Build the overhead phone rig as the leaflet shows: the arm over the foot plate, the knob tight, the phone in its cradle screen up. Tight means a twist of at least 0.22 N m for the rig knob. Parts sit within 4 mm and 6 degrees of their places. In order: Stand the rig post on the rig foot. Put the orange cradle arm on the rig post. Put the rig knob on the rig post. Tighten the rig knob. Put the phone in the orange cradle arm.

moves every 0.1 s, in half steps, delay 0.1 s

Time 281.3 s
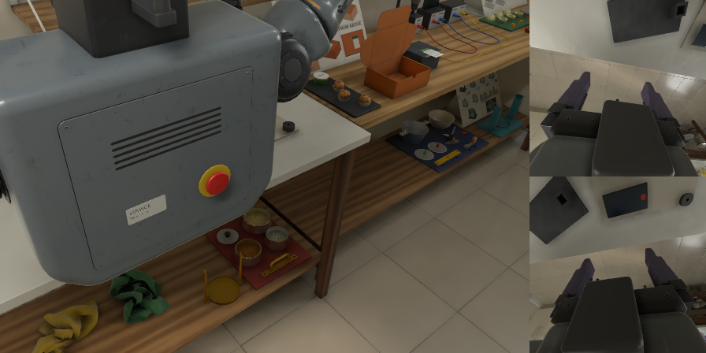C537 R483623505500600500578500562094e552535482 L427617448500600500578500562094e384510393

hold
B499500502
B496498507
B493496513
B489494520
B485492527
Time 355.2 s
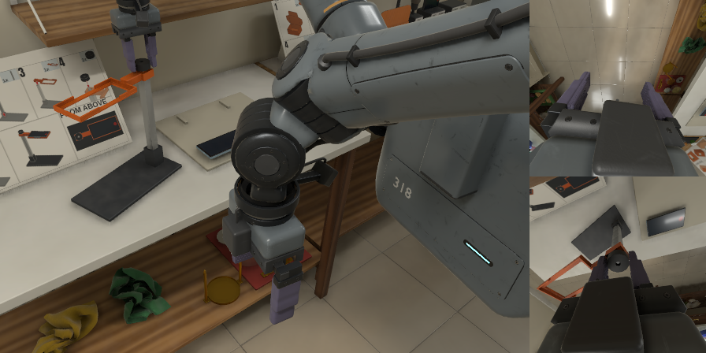C537 R435618504501600501583499556049e506535485 L505617347500600500453500588094e551510296

R500500500500494500500
R500500500500460500500
R500500502500422500500e501476484
R500500502500402500500
R500500500500394498500
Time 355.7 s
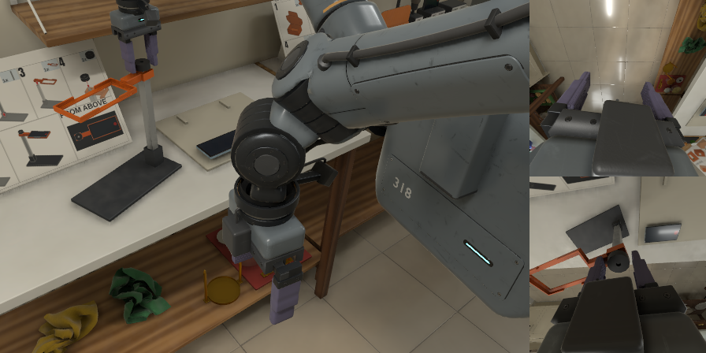C537 R435619504500600501554499584049e506531482 L505617347500600500453500588094e551510296

R500500500500390498500
R500500500498392498500e496470472
R500500500498398498500
R500500500500410500460
R500498500500446500460
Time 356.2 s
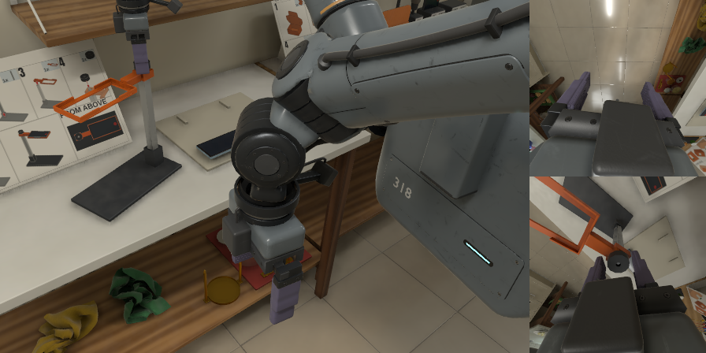C537 R435619504501600501458499591049e504524476 L505617347500600500453500588094e551510296

R500498502500482500460
hold
R500500500500500500460
R500502500500500500490
R500502500500508500490
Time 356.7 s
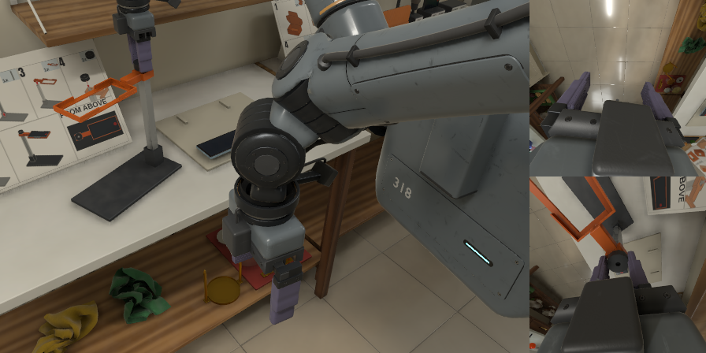C537 R435618504501600501444499583036e504523475 L505617347500600500453500588094e551510296

R500502500500542500490
R500502498500578502500
R499502496500602502500e507522523
R502502498500612500500
R504502497500614500500
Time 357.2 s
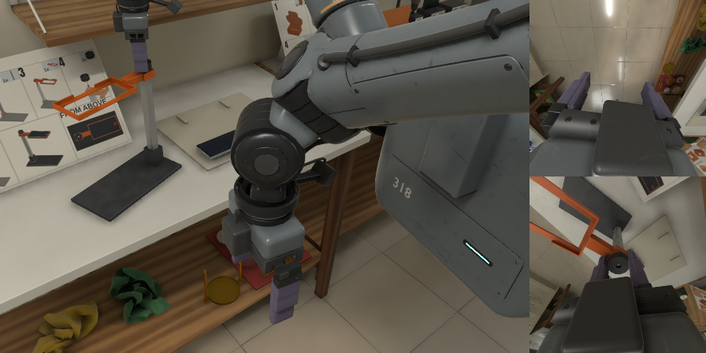C537 R434618504500600501500499600037e505528480 L505617347500600500453500588094e551510296

R504502497500614500500
R502502498500610502490
R500502498500598502490e502522518
R500502498500560500490
R499502496500524500490
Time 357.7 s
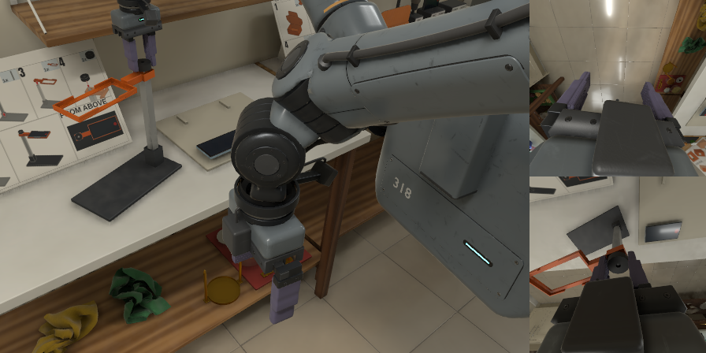C537 R435618504500600501580499560037e506534485 L505617347500600500453500588094e551510296

R499502496500508500490
hold
hold
hold
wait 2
R499500496498504500531
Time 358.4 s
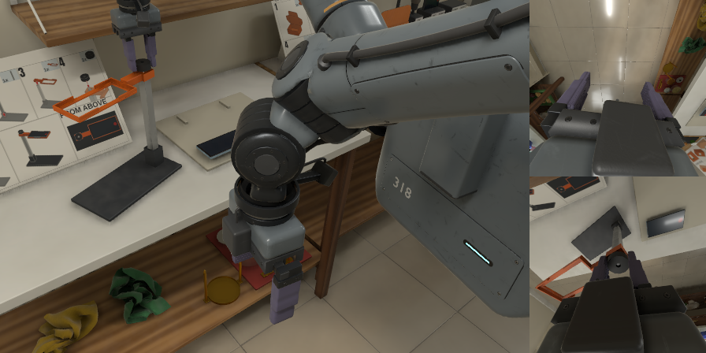C537 R435618504500600502582499557037e506534485 L505617347500600500453500588094e551510296

hold
R500500500
hold
hold
hold
R500482500500500500526
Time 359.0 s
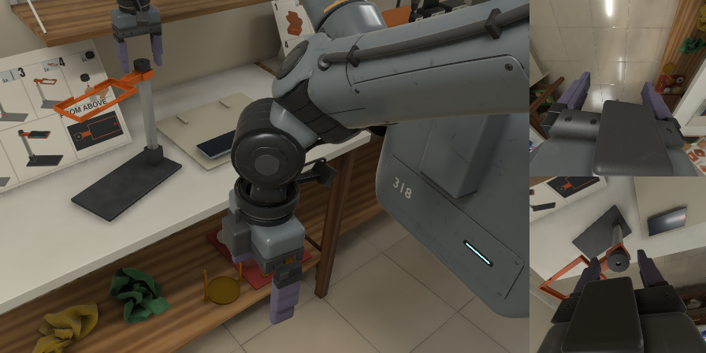C537 R435618504500600501583499555068e506535485 L505617347500600500453500588094e551510296

R500460500
R500440502500494500500e500456469
R504430501500488500500e502446459
R517442503500478500500
R530468508500464498500
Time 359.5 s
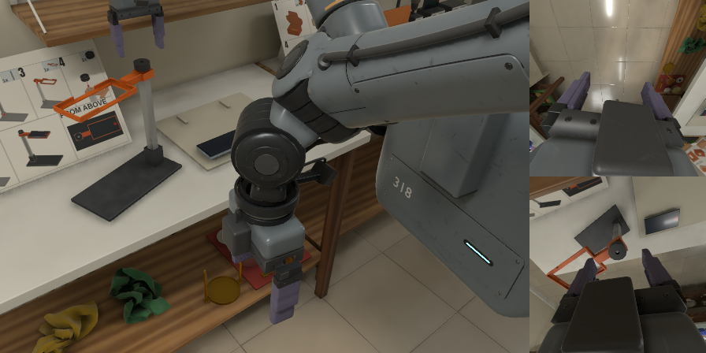C537 R435605504500600501579499561094e508525478 L505617347500600500453500588094e551510296

R540500514500444498500
R544528515500424500500
R544542517500410500500
R540544516500402498500
R536544515500398498500
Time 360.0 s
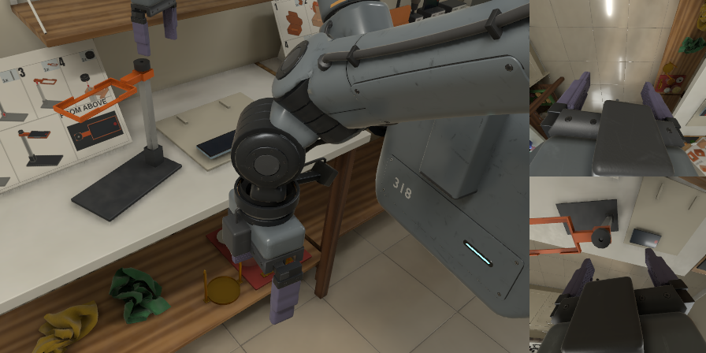C537 R447609508500600501523499597094e518522481 L505617347500600500453500588094e551510296

R534546517500398500500
R534546517500398500500
R534546517500398498500
R532546518500396498500
R532548516500396500500e494490489
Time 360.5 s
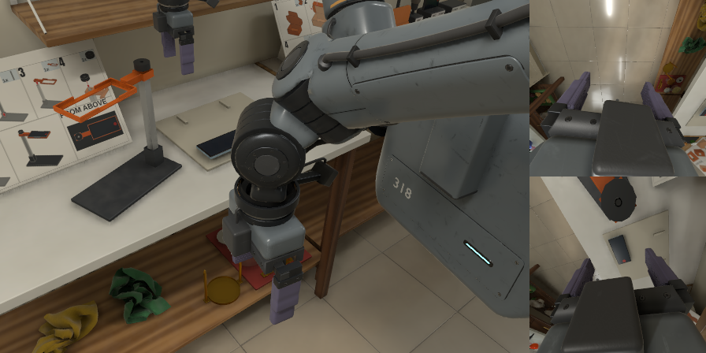C537 R456622513501600501432500573094e521520480 L505617347500600500453500588094e551510296

R532548516500398500500
R532546516500398500500
R530546518500398500500
R530548518500398498500
R528550517500398498500
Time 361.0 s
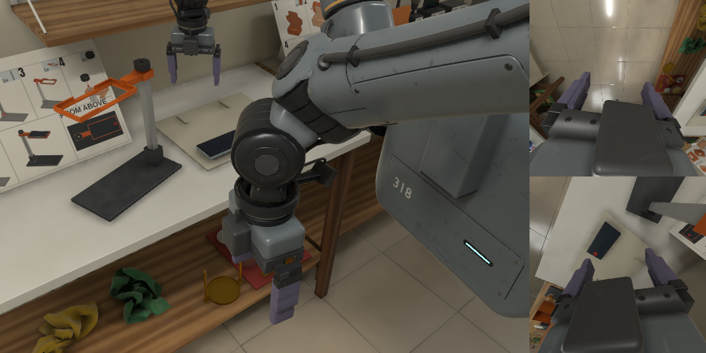C537 R465635517500600501402500483094e516519478 L505617347500600500453500588094e551510296

R528550517498398500500
R528550517498398500500
R528550517500396500500e462518494
R524550518500396500500
R524552516500398500500
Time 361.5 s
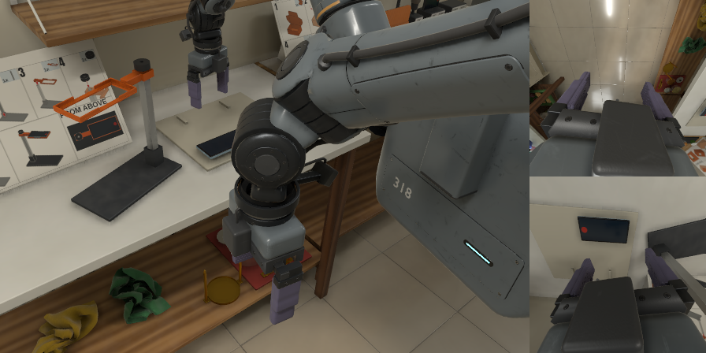C537 R473650522501600501461501408094e506525477 L505617347500600500453500588094e551510296

R524554516500398500500
R526558515500398500500
R524572516500406500500
R522582516500420500500
R516570509500450500500
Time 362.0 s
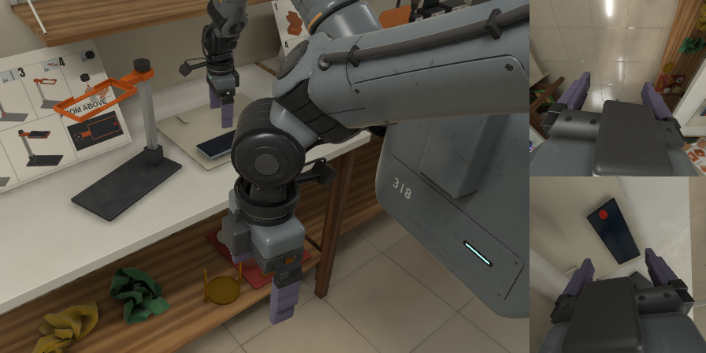C537 R479667526500600501551500414094e497538481 L505617347500600500453500588094e551510296

R507548505500478500500
R500524502500492500500
hold
R500500500
hold
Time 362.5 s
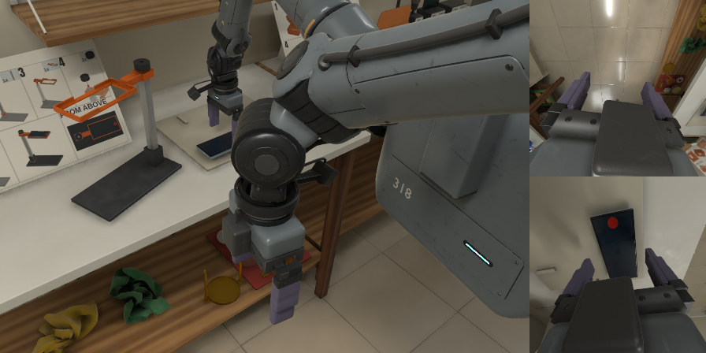C537 R481676527500600501566500424094e496544483 L505617347500600500453500588094e551510296

hold
R500508498
R499520496
R499530496
R500534498
R500530500
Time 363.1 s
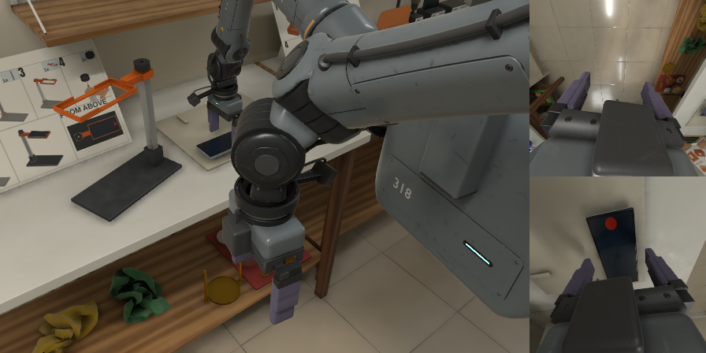C537 R481682527500600501565500424094e495548485 L505617347500600500453500588094e551510296

R500522500
R500512500
hold
hold
R500500500498500500460
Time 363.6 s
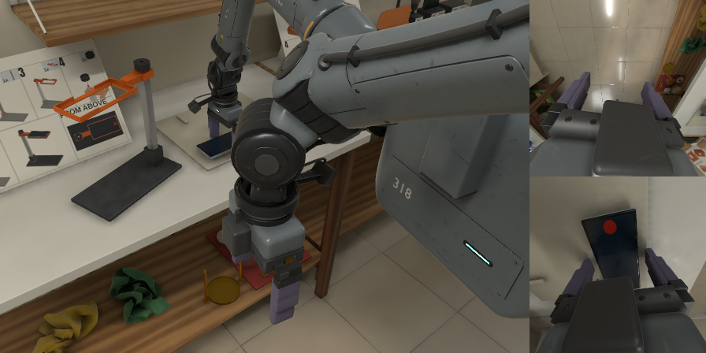C537 R481685527500600501565500424094e495551486 L505617347500600500453500588094e551510296

R500500500498500500460
R500500500500500500460
hold
hold
R500500500500500500460
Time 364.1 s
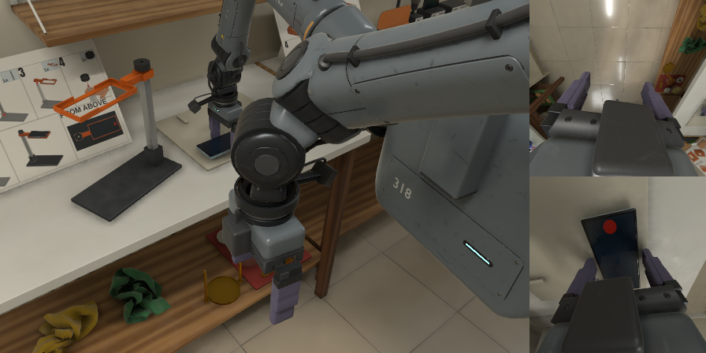C537 R481685526500600500565500424072e496551487 L505617347500600500453500588094e551510296

R500500500500500500460
R500500500500500500490
R500500500500500500490
R500500500500500500490
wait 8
R500482500
R500460500
R496432501500504500500
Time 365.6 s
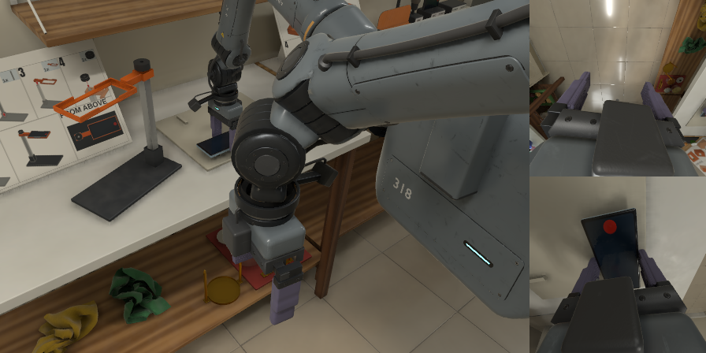C537 R481681526500600500565500424071e496547485 L505617347500600500453500588094e551510296

R496410499500512500500
R491396498500524500500
R487390497500536500500
R482390491500550500500
R477394488500562500500
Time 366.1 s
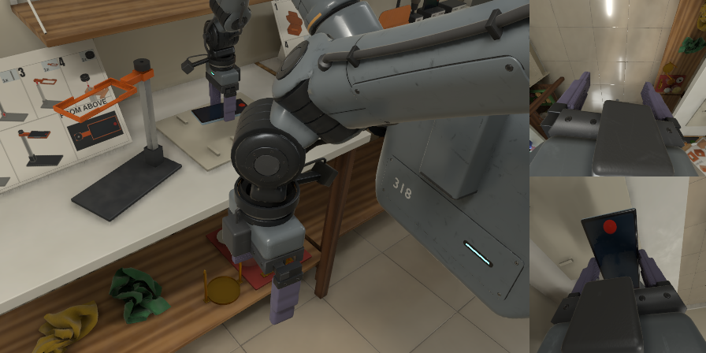C537 R478653525500600501541501409071e501526475 L505617347500600500453500588094e551510296

R473400487500566500500
R468404484500566500500
R463408479500568500500
R456410476500568500500
R452414473500568500500
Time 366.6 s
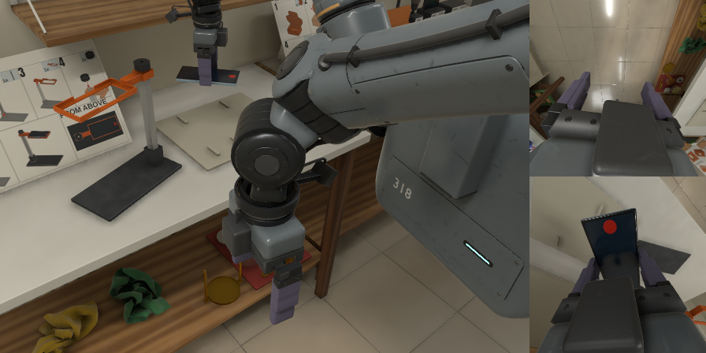C537 R468627520500600501478501403071e511512466 L505617347500600500453500588094e551510296

R447420470500568500500e539482502
R442424465500566500500e538492515
R439428460500566500500e518498509
R433438455500568500500e500508510
R429446451500568500500e485518517
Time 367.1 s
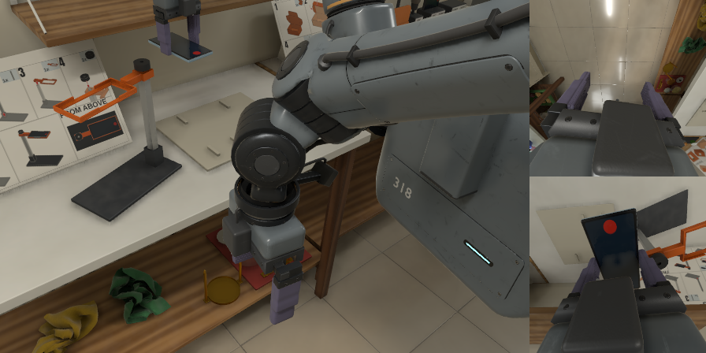C537 R452607510500600501423501437071e518510468 L505617347500600500453500588094e551510296

R426456448500566500500e469526519
R422464447502566500500e454534516
R421474443502568500500e440538508
R422484440500568500500
R422496439500568500500
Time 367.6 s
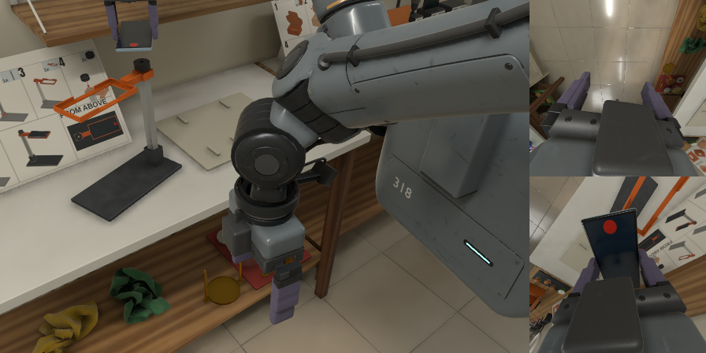C537 R431598494501600501400501497071e504519470 L505617347500600500453500588094e551510296

R420506437500566502500
R417522435500560502500
R420538437500554502500
R433556444500540500500
R448564458500524500500
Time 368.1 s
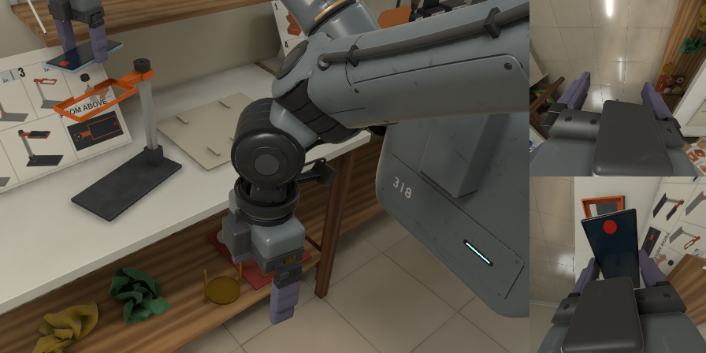C537 R409606477501600501413501548071e484529460 L505617347500600500453500588094e551510296

R470554475500512502500
R488536490500504502500
R496518499
R496508501
R498504500
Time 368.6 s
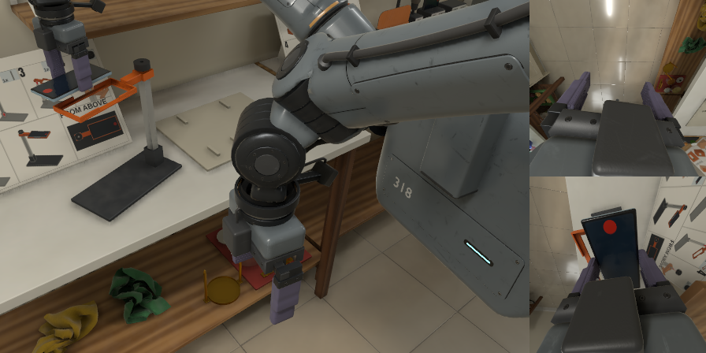C537 R405615473501600501416500554071e480534460 L505617347500600500453500588094e551510296

hold
hold
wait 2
R516502501501502504500
R533506501500502508500
R541512502498500509500
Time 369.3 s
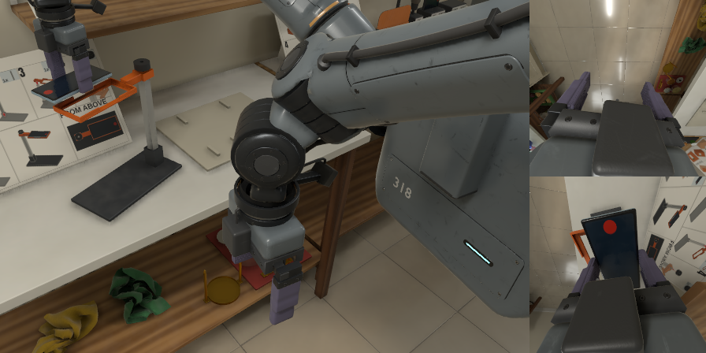C537 R408616473498600502416498554071e486533467 L505617347500600500453500588094e551510296

R543516501498500509500
R528520498500500508500
R512522500
R508514500
R508504500
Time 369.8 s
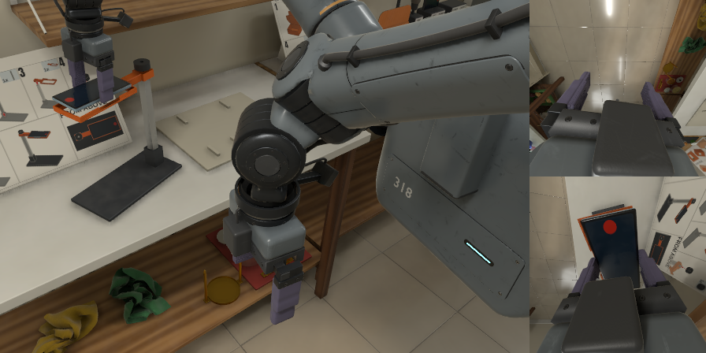C537 R415621474492600501416493554071e494536478 L505617347500600500453500588094e551510296

R507502503504500499500
R505504503505500497500
R502504502505498495500
R500504500503498495500
R500508498498498492500
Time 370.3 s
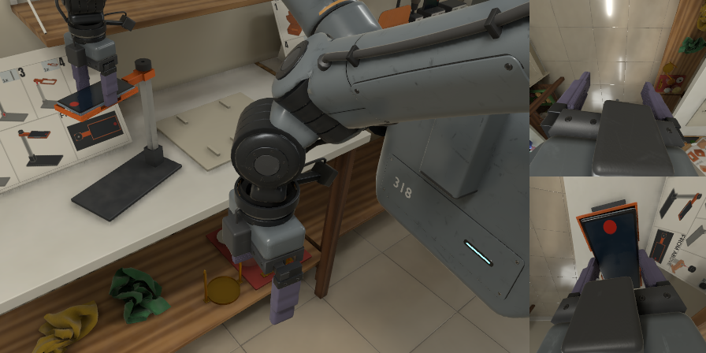C537 R417623474495600504416493553071e493536476 L505617347500600500453500588094e551510296

R498510498494500489500
R498506498
R500502500500500498500
hold
R500500500
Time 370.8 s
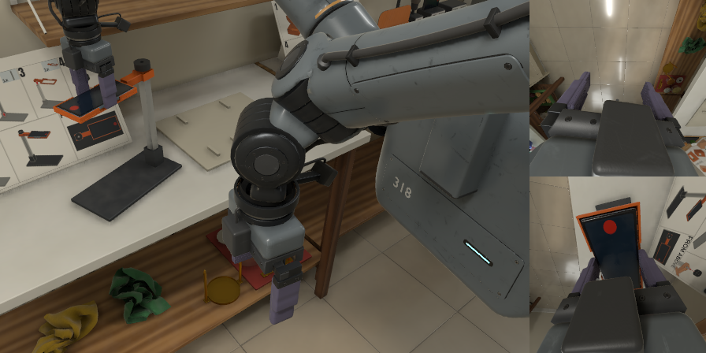C537 R417624474500600502415500553071e490536473 L505617347500600500453500588094e551510296

R500500500500500500515
hold
hold
hold
hold
hold
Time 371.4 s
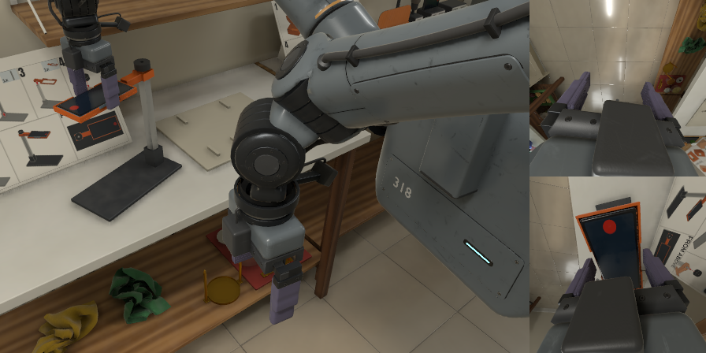C537 R417624474501600502415500553086e490536473 L505617347500600500453500588094e551510296

R500498500
R500488500
R500474500
R497454496
R497438495e504462471
R491432488e504454458
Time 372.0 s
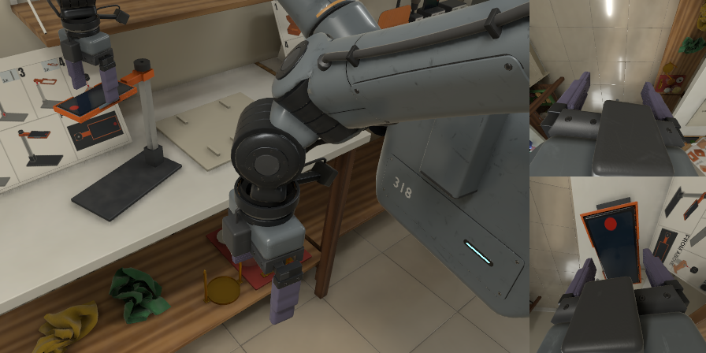C537 R416617473500600501415500553086e491531470 L505617347500600500453500588094e551510296

R489436484
R490452484
R493468487
hold
R500496498
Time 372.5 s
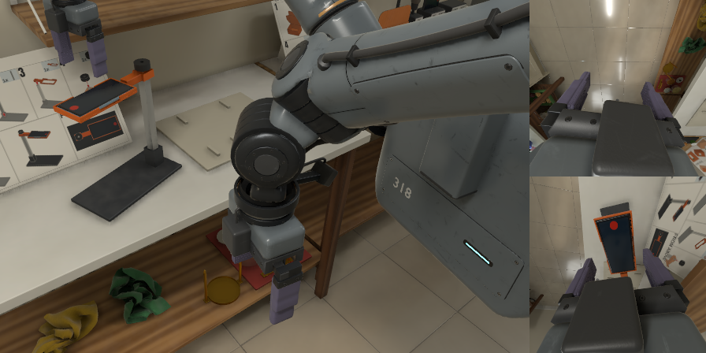C537 R414603470500600502415499553086e490525462 L505617347500600500453500588094e551510296

hold
hold
hold
hold
hold
